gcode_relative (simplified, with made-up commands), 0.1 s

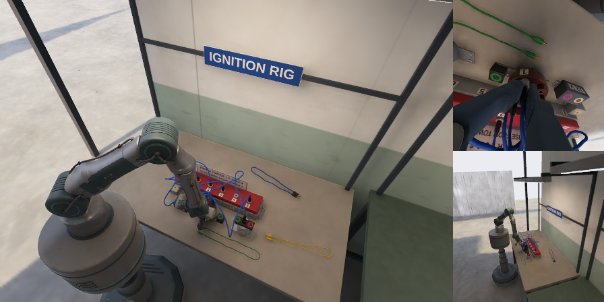R 204 -421 93, 42 0 -91, 22 97 10, 12. Base. Camera -422 -559 1179, 70 4 -71, 7 -100 2

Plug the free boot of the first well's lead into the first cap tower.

G91 G1 X0.3 Y0.0 Z-3.6 A0.0 B0.0 C0.0 S0.0
